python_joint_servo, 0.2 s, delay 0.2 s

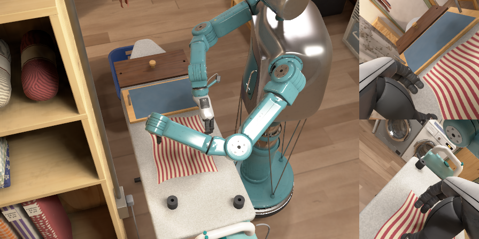R joints 72 -14 -78 78 74 -66 -16, 326 230 988, -1 -1 -100, -19 98 -1, 51, tips 15 14 124, 21 80 125, 4 80 125. L joints 57 46 -39 80 89 -82 -53, 525 276 988, 0 0 -100, -29 96 0, 50, tips 15 -14 124, 21 -80 125, 4 -80 125. Torso joints 351. Base. Camera 439 1228 2224, 0 -64 -77, -100 1 -1
right.servo_j([1.260, -0.240, -1.366, 1.354, 1.288, -1.144, -0.278])
right.gripper.move(0.051)
right.move_thumb(0.015, 0.014, 0.124)
right.move_index(0.021, 0.080, 0.125)
right.move_middle(0.004, 0.080, 0.125)
left.servo_j([0.988, 0.794, -0.674, 1.392, 1.562, -1.433, -0.923])
left.gripper.move(0.050)
left.move_thumb(0.015, -0.014, 0.124)
left.move_index(0.021, -0.080, 0.125)
left.move_middle(0.004, -0.080, 0.125)
torso.move(0.351)
base.move(0.000, 0.000, 0.000)

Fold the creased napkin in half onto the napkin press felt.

right.servo_j([1.232, -0.252, -1.297, 1.409, 1.200, -1.226, -0.250])
left.servo_j([0.966, 0.795, -0.584, 1.461, 1.529, -1.483, -0.885])
left.gripper.move(0.051)
torso.move(0.308)
